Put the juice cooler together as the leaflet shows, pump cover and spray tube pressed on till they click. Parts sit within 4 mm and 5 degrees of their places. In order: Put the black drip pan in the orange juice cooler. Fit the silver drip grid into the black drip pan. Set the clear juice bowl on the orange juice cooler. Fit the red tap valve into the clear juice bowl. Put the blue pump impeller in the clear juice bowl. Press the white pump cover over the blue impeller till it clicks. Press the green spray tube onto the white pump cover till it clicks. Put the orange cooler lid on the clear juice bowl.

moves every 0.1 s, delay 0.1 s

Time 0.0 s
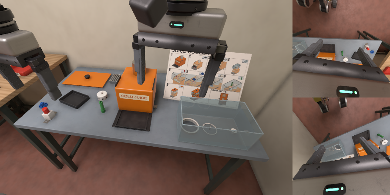C541 R513540303500600500406500533110e577496274 L437549311500600500406500533110e382502265 E519541

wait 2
L501501502501501499500
L502501506503502498500
L503502510505503497500e499502499
L504502514507504496500e499502498
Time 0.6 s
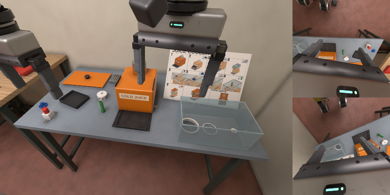C541 R513540303500600500406500533110e577496274 L437549313502600503406501535110e382503265 E519541

L505502518509505496500e498504499
L506502522511506495500e497507499
L507501526514508494500e496508498
L509499529516509493500e496509498
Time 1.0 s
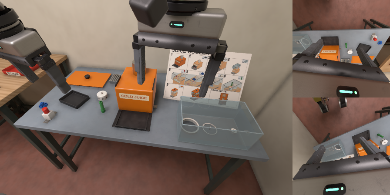C541 R513539303500600500406500533110e577496274 L439550321510598517409502542110e381505264 E519541

L510497532518511494500e496510499
L511495534521513494500e496512498
L512491536523514495500e496513500
L514487536525515496500
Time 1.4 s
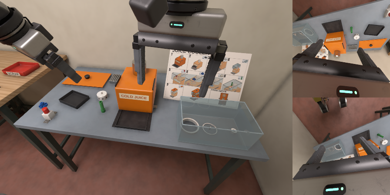C541 R513540303500600500406500533110e577496274 L444548335523589540418496557110e379509264 E519541

L515483536528516497500
L517479535530518498500e497513501
L519474532533519500500e497516503
L522470528535519501500e497517504
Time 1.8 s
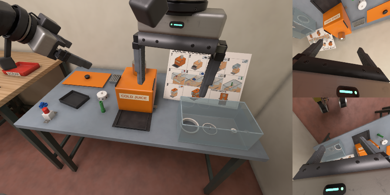C541 R513539303500600500406500533110e578496274 L451541350540565564434471570110e378515265 E519541

L524466522537519503500e499513505
L525463516540519505500e499513505
L526460509543519507500e500514507
L526458501545519508500e500513507
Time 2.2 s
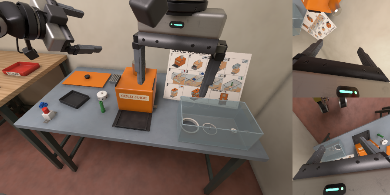C541 R513539303500600500406500533110e577496274 L461526359558527577456431557110e377521267 E519541

L525459493547518510500e500512507
L525461485550517512500
L524465477551516513500
L523472471550516514500
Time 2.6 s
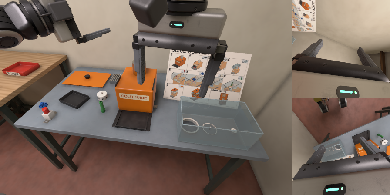C541 R513539303500600500406500533110e577496274 L472509355576487563480402504110e378527271 E519541

L521480466549515514500
L522490463546516515500
L522500461544517516500
L522511460542518517500
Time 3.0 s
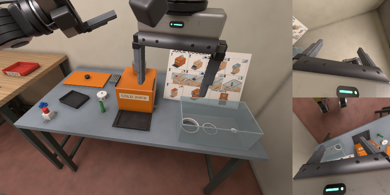C541 R513539303500600500406500533110e578496274 L481502340592472528493420441110e379529275 E519541

L520520460540519518500e507504516
Re501498500 L516530463538520521500e507498516
Re501499499 L510538468536520523500e508494516
L504547472537521526500e509493516
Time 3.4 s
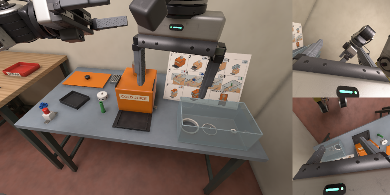C541 R512540303500600500406500533110e578496274 L488512325599492492489459409110e382531281 E519541

Re500499499 L497555479538522530500e509489517
L489552490532519530500e510487514
L481547499526516528500e508488511
L475542506524514528500e507487509
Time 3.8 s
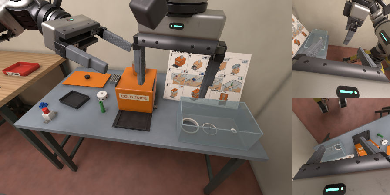C541 R513540303500600500406500533110e578496274 L486532318587541471469499405110e385526287 E519541

L470537512521512528500e507486508
L466531516519510528500e507486507
L463524518517508528500e506486505
L462516519515507526500e505487504
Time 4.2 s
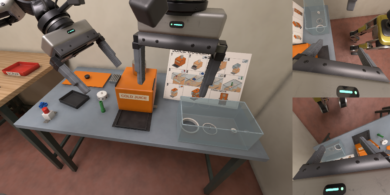C541 R513539303500600500406500533110e577496274 L473547323557579477451510413110e388521290 E519541

L463511519512505524500e505487503
L464506518511503522500e504487501
L466501516509502520500e503489500
L470498514507501518500e503491501
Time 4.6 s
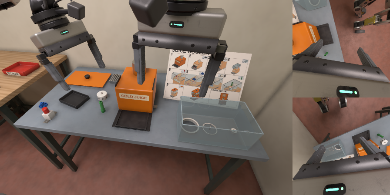C541 R513539303500600500406500533110e577496274 L457551331525596490443507418110e389516291 E519541

L474497512506500515500e503492501
L479497509505500512500e502493500
L483496506504500510500e501494499
L488497504503500507500
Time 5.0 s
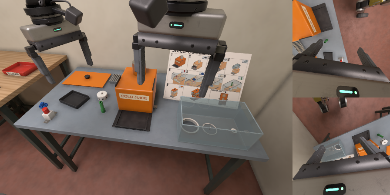C541 R512540303500600500406500533110e577496274 L446550336505600498441501419110e390513291 E519541

L494498503
L498500501500500501500
hold
hold
R500502500 L500502500
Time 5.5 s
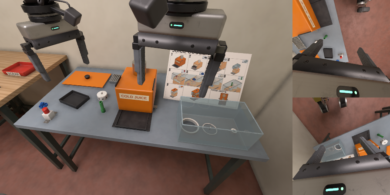C541 R513540303500600500406500533110e577496274 L444549337500600500441500419110e391512291 E519541

R500508500e500510501 L500508500e500507500
R500516500e500518501 L500516500e500516500
R500523500e500523501 L500523500e500521500
R500525500e501523501 L500525500e499523500
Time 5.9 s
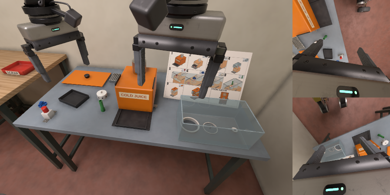C541 R513540303500600500406500533110e578496274 L444550337500600500441500419110e391512291 E519541

R500523500e500522500 L500523500e500522500
R500521500e500521500 L500521500e500521500
R500520500e500520500 L500520500e500520500
R500519500e500520500 L500519500e500519500
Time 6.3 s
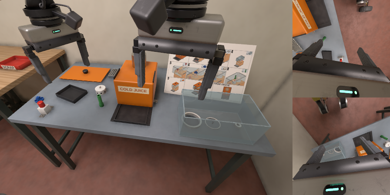C541 R513541303500600500406500533110e578497274 L444551337500600500441500419110e391512291 E519541

R500520500e500520500 L500520500e500520500
R500517500e499519499 L500517500e501519501
R500511500e499514499 L500511500e501515501
hold
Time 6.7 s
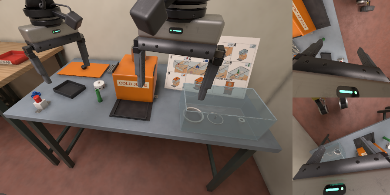C541 R513541303500600500406500533110e578497274 L444550337500600500441500419110e391512291 E519541

hold
L500500500
hold
hold
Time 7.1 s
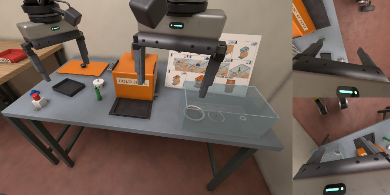C541 R513540303500600500406500533110e578496274 L444549337500600500441500419110e391512291 E519541

R500500500 B500500502
B501500508
B501500518
B502500528
R499500500 L499500499 B503500537
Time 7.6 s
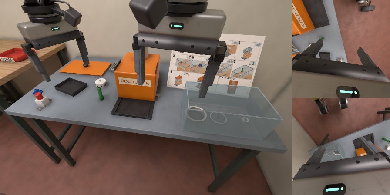C541 R512540303500600500406500533110e577496274 L444549337500600500441500419110e391512291 E519541

B504500546
L499500500 B504500554
R499500500 B504500561
B505501567
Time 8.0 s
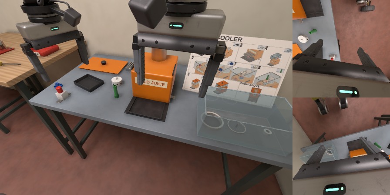C541 R512540303500600500406500533110e577496274 L444549337500600500441500419110e390512291 E519541

B505501572
B505500576
B506500580
L500500499 B506500582
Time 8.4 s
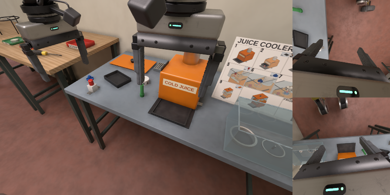C541 R512540303500600500406500533110e577496274 L444549337500600500441500419110e391512291 E519541

B506501583
L499500500 B506501582
B506500581
B506500578
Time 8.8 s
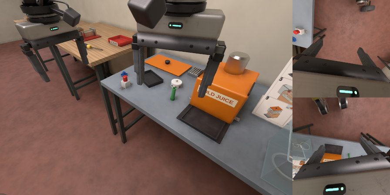C541 R512540303500600500406500533110e577496274 L443549337500600500441500419110e390512291 E519541

B505500575
B505501570
B505501564
L501500500 B505500557
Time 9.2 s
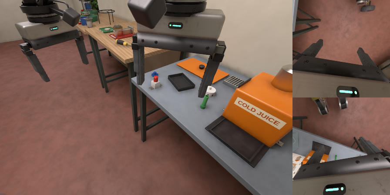C541 R512540303500600500406500533110e577496274 L443549337500600500441500419110e390512291 E519541

B504500550
B503500542
B502500533
B501500523
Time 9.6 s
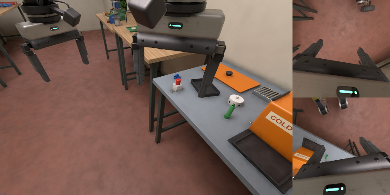C541 R512540303500600500406500533110e577496274 L444549337500600500441500419110e390512291 E519541

R501500500 L501500500 B501500514
R501500500 L501500501 B501500504
B504500493
L501500500 B511500482
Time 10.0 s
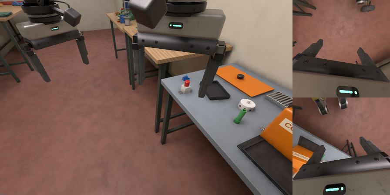C541 R512540303500600500406500533110e577496274 L444549337500600500441500419110e391512291 E519541

B518500472
R501501501 B525499462
L501500501 B531498452
R502500500 L502500501 B536498444
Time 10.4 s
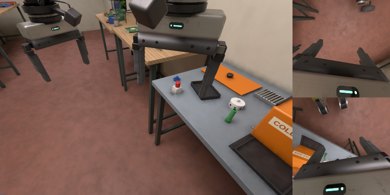C541 R513540303500600500406500533110e578496274 L444549337500600500441500419110e391512291 E519541

B540498436
B544498430
B548497425
B550496422
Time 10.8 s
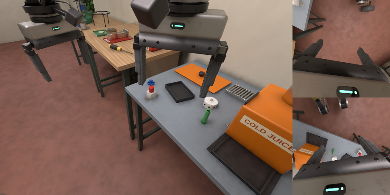C541 R513540303500600500406500533110e578496274 L444549337500600500441500419110e391512292 E519541

L501500500 B551496420
B551496419
B550496420
B549496423
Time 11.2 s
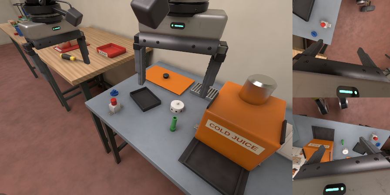C541 R513540303500600500406500533110e578496274 L444549337500600500441500419110e391511292 E519541

B546497427
B543497432
B539498439
B534498447
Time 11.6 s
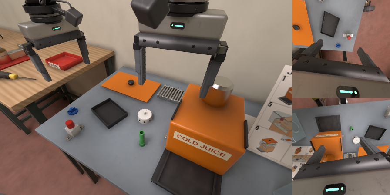C541 R513540303500600500406500533110e578496274 L444549337500600500441500419110e391511291 E519541

B528499456
L499500499 B521499465
B515500475
R499500499 B508500486
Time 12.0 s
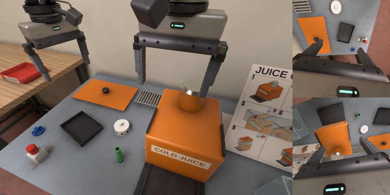C541 R513540303500600500406500533110e578496274 L444549337500600500441500419110e391511291 E519541

R498500500 L498499499
hold
hold
hold
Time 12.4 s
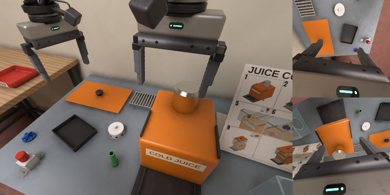C541 R512540303500600500406500533110e578497274 L444549337500600500441500419110e391512291 E519541

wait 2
E499501
E484508
E458522
E433535
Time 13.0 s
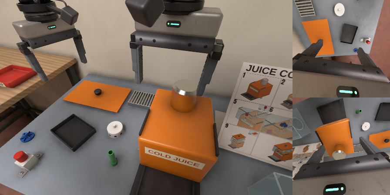C542 R510540304500600500405500530110e576496277 L441549335500600500444500417110e389511288 E518542

E426539
E442530
hold
hold
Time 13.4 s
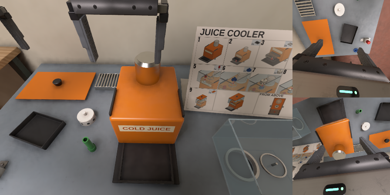C550 R489537305500600500400500503110e560493297 L414546317500600500469500405110e377508257 E502550

hold
hold
hold
hold
R510499501500504500500 L497511494
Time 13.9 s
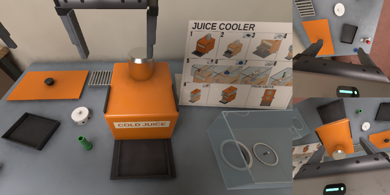C551 R487536305500600500400500500110e558493299 L411546314500600500471500404110e376508254 E500551

R521498502501509500500 L494523488500500500491
R531497503502515500500 L491535482500499500500
R538496503502518500500 L489542479500499500470
R542496503502519500500 L488547476500499500500
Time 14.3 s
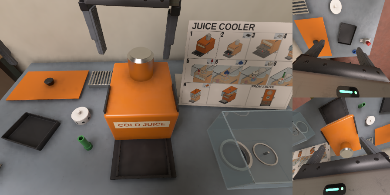C551 R497535306500600502401500516110e566492298 L408557309500600500472500404087e373515249 E500551

R542496503501519500490 L489548476500499500469
R542496503501519501500e539498484 L489548476
R542496503502519501479 L488547476500499500495
R542495503502519501500 L488546476
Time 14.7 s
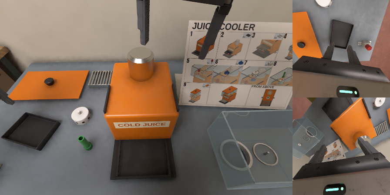C551 R515534307499600504410498543088e583492293 L404577298500600500473500404036e371529236 E500551

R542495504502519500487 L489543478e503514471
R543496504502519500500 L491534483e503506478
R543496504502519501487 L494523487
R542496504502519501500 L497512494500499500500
